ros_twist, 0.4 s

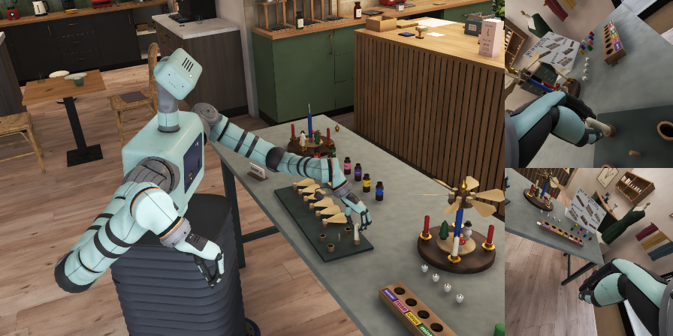R 320 -546 311, 0 1 -100, 100 -8 0, 0, tips 12 36 104, 18 44 105, 3 41 105. L 612 -3 71, 0 0 -100, -91 41 0, 16, tips 13 -25 105, 18 -53 105, 4 -54 105. Base. Camera 602 -1241 928, -21 87 -45, 98 19 -10

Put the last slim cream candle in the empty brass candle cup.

right_twist: {linear: {x: 0.000, y: 0.000, z: 0.000}, angular: {x: 0.00, y: 0.00, z: 0.00}}
right_gripper: {position: 0.000}
right_thumb: {thumb_x: 0.000, thumb_y: 0.000, thumb_z: 0.000}
right_index: {index_x: 0.000, index_y: 0.000, index_z: 0.000}
right_middle: {middle_x: 0.000, middle_y: 0.000, middle_z: 0.000}
left_twist: {linear: {x: 0.000, y: 0.000, z: 0.000}, angular: {x: 0.00, y: 0.00, z: 0.00}}
left_gripper: {position: 0.006}
left_thumb: {thumb_x: 0.000, thumb_y: -0.002, thumb_z: 0.001}
left_index: {index_x: 0.000, index_y: 0.007, index_z: 0.001}
left_middle: {middle_x: 0.000, middle_y: 0.011, middle_z: 0.000}
cmd_vel: {linear: {x: 0.000, y: 0.000}, angular: {z: 0.000}}
